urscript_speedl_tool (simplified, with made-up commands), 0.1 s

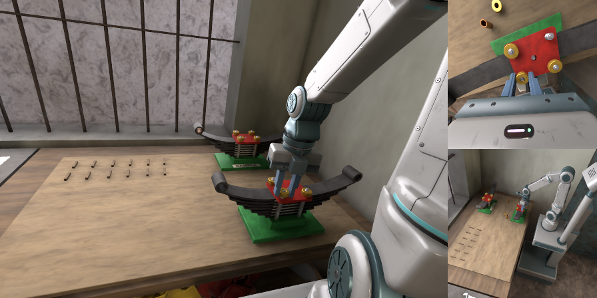R 188 315 438, 0 100 0, 100 0 0, 25. Base. Camera 462, 5 44 90, 99 -11 0

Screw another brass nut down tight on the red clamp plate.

speedl(in_tool([0.000, 0.000, 0.000, 0.00, 0.00, 1.99]), a=5)
rq_move(210)
set_base([0.000, 0.000, 0.00])
